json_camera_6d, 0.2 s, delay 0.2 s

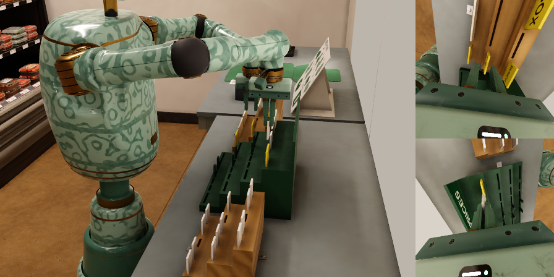R 170 -48 1381, 1 92 39, -98 -7 19, 4. L 159 -116 1823, 2 92 39, 98 7 -20, 24. Base. Camera 778, -1 -92 -39
{"right": {"position": [0.170, -0.048, 1.381], "rotation": [-0.201, 0.383, -0.901, -0.980, -0.070, 0.188], "gripper": 0.004}, "left": {"position": [0.159, -0.116, 1.823], "rotation": [0.206, -0.388, 0.898, 0.978, 0.066, -0.196], "gripper": 0.024}, "base": [0.000, 0.000, 0.000]}

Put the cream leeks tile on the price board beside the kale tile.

{"right": {"position": [0.185, -0.042, 1.432], "rotation": [-0.200, 0.386, -0.900, -0.980, -0.065, 0.190], "gripper": 0.000}, "left": {"position": [0.157, -0.133, 1.920], "rotation": [0.205, -0.391, 0.897, 0.979, 0.066, -0.195], "gripper": 0.024}, "base": [0.000, 0.000, 0.000]}
